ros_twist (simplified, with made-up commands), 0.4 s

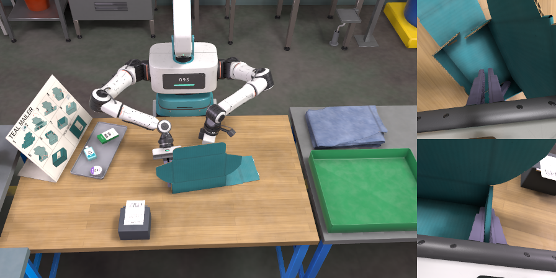R 598 -67 26, 76 10 -64, 14 -99 1, 9. L 542 77 124, 10 -18 -98, 97 -20 14, 8. Base. Camera 1663 7 1491, -67 5 -74, 5 100 2

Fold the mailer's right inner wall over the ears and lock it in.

right_twist: {linear: {x: -0.002, y: -0.001, z: 0.000}, angular: {x: 0.00, y: 0.01, z: 0.01}}
right_gripper: {position: 0.007}
left_twist: {linear: {x: 0.041, y: -0.184, z: -0.010}, angular: {x: 0.03, y: -0.29, z: -0.66}}
left_gripper: {position: 0.000}
cmd_vel: {linear: {x: 0.000, y: 0.000}, angular: {z: 0.000}}
